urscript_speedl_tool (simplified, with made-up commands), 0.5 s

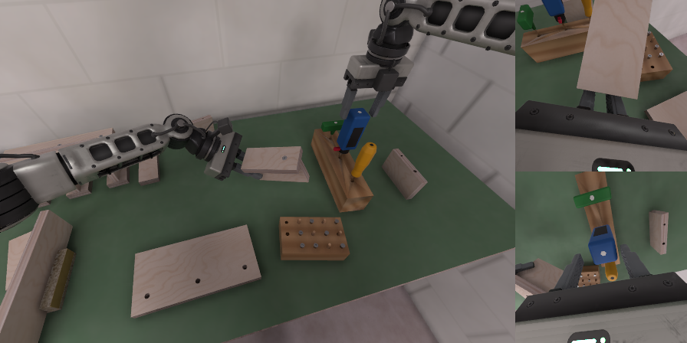R 240 307 442, -2 100 0, 99 2 13, 64. L 1 419 355, 84 54 -6, -24 26 -93, 17. Base. Head 0 50. Camera 537, 0 77 64, 100 0 0

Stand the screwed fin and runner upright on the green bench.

right: speedl(in_tool([-0.025, -0.076, -0.100, 0.48, -0.16, 0.36]), a=5)
right: rq_move(107)
left: speedl(in_tool([0.056, -0.032, -0.058, 0.34, 0.58, 0.28]), a=5)
left: rq_move(255)
set_base([0.000, 0.000, 0.000])
set_head([0.00, 0.00])
